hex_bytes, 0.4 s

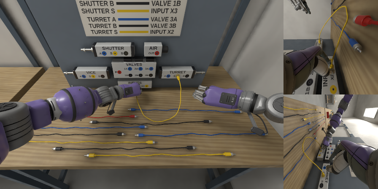R 228 355 356, -15 55 82, -98 -21 -4, 9, tips 15 30 124, 15 64 125, 6 43 74, -10 40 66. L -32 476 521, 11 55 83, -98 20 -1, 1, tips 14 -37 124, 15 -61 126, 7 -45 65, -10 -42 57. Base. Head 0 45. Camera 527, 0 70 71, 100 0 0

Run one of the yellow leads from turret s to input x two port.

800800800800800800E818008008008008008008008008008008008007FA7FD7EE800800800FFF800800800800800800800800800800800800800800800800800
